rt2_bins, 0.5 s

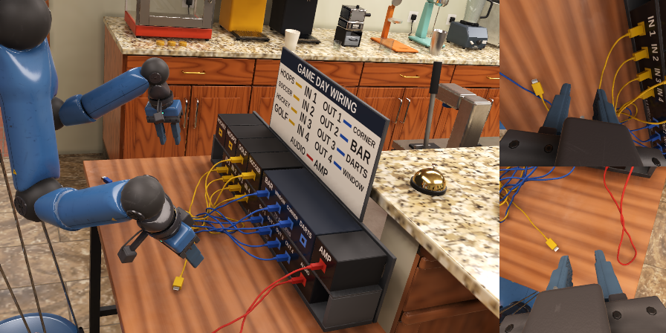R 379 -436 993, 52 28 -81, 45 -89 -2, 34. L 479 128 987, 28 11 -95, 85 -50 20, 34. Base. Camera 79 -1300 1662, 38 81 -44, 92 -36 14

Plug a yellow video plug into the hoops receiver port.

0 128 128 128 128 128 128 163 83 118 113 119 128 192 163 128 128 128
